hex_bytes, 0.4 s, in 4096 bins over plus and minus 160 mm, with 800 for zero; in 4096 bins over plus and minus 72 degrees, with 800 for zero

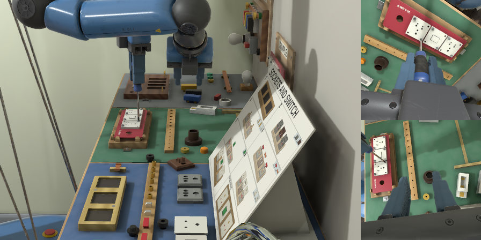R 21 329 1207, 0 75 67, 100 1 0, 37. L -105 362 1330, 0 100 0, -31 0 95, 22. Base. Camera 510, 0 34 94, 100 -1 0

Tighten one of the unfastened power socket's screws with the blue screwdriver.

8008008008008008009B47FF80079C7FD7FD34EFF5800800800
